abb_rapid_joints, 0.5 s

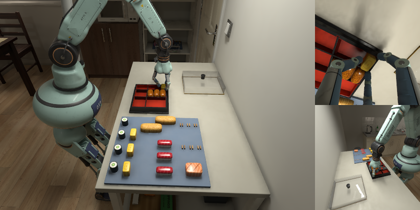R joints -13 28 113 -3 32 17, 427 101 50, 0 0 -100, 100 -3 0, 46, tips 0 -22 147, 32 17 148, -30 18 148. Torso joints 291. Base. Camera 424 -834 641, -2 79 -62, 100 3 0
MoveAbsJ [-12.9,27.9,113.5,-2.9,32.0,16.9], vmax, fine, tool0;
g_MoveTo 46.1;
Set_thumb [0.0,-22.0,146.8];
Set_index [32.1,16.9,147.8];
Set_middle [-29.6,18.3,147.9];
Set_torso [290.8];
Set_base [0.0,0.0,0.0];

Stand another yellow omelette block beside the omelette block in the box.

MoveAbsJ [-10.0,23.9,115.8,-2.1,33.5,13.3], vmax, fine, tool0;
g_MoveTo 45.7;
Set_thumb [0.0,-21.6,146.5];
Set_index [31.4,17.4,146.8];
Set_middle [-29.7,18.2,147.4];
Set_base [-0.2,0.1,0.0];
